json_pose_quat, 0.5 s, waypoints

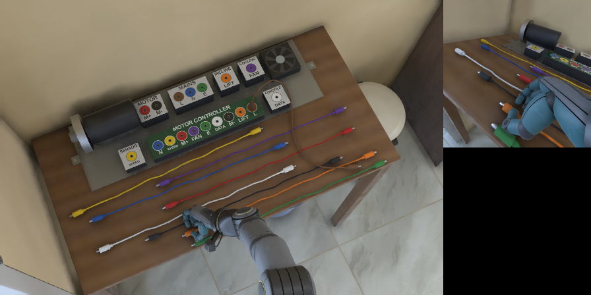R 470 24 5, -14 49 -86, 98 16 -7, 6, tips 17 26 87, 15 53 91, 5 36 62. Base. Camera 153 65 1424, 32 -14 -94, -41 -91 -1
{"arm": {"position": [0.470, 0.024, 0.005], "rotation": [0.219, -0.630, -0.731, -0.143], "gripper": 0.006, "thumb": [0.017, 0.026, 0.087], "index": [0.015, 0.053, 0.091], "middle": [0.005, 0.036, 0.062]}, "base": [0.000, 0.000, 0.000]}

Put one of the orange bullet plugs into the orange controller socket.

{"arm": {"position": [0.470, 0.024, -0.001], "rotation": [0.220, -0.631, -0.730, -0.141], "gripper": 0.012, "thumb": [0.010, 0.021, 0.094], "middle": [0.005, 0.037, 0.062]}}
